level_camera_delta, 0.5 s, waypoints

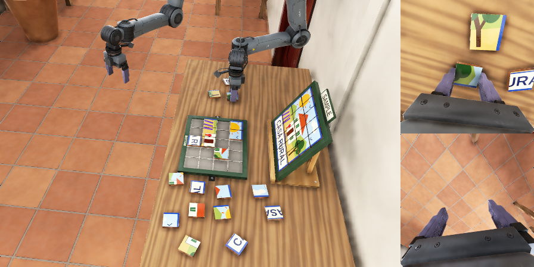R -356 928 1304, 0 100 0, 81 0 -58, 94. L 192 1016 1293, 0 100 0, -1 0 100, 54. Base. Camera 1873, 2 71 71, 100 -3 0

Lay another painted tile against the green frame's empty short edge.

R500500500 L500470500500500500490 B501500500
